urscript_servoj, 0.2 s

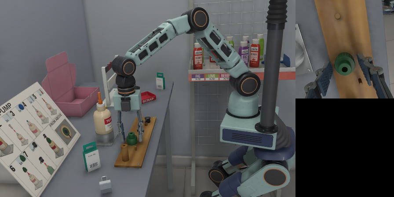R joints -30 34 28 85 -17 66 -49, 392 408 39, 0 -1 -100, -95 -33 0, 57. Torso joints 219. Base. Camera -109 1242 574, 42 -83 -37, -90 -42 -7
servoj([-0.5177, 0.5952, 0.4855, 1.4774, -0.2949, 1.1468, -0.8466])
rq_move(150)
set_torso([0.219])
set_base([0.000, 0.000, 0.0000])

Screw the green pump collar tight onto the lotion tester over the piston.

servoj([-0.5139, 0.5892, 0.4868, 1.4879, -0.2937, 1.1338, -0.8470])
rq_move(189)
